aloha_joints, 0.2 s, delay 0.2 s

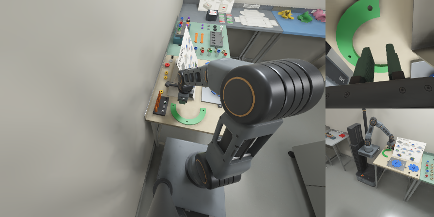R joints -24 13 123 -5 45 -59, 398 141 90, 2 -5 -100, 100 -6 3, 24. Torso joints 480. Base. Head 12 60. Camera 5 180 641, 49 10 -87, 21 -98 0
[-0.425, 0.219, 2.143, -0.082, 0.781, -1.026, 0.25, 0.480, 0.000, 0.000, 0.000, 0.210, 1.049]

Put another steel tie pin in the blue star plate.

[-0.608, 0.378, 1.989, -0.024, 0.773, -0.858, 0.25, 0.480, 0.000, 0.000, 0.000, 0.209, 1.048]
